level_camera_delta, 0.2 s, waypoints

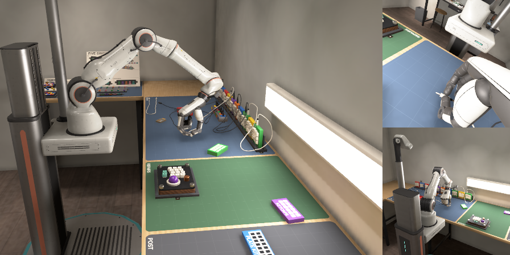R 0 632 1581, 5 98 -20, -97 1 -23, 0, tips 25 54 154, 26 77 157, 9 62 100, -14 58 88, -30 56 80. Base. Camera 659, 0 35 94, 100 -1 0

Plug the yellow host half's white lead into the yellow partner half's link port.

R503468506500501500501t501507497i501494496m500500497r500501498l500501498 B500500500
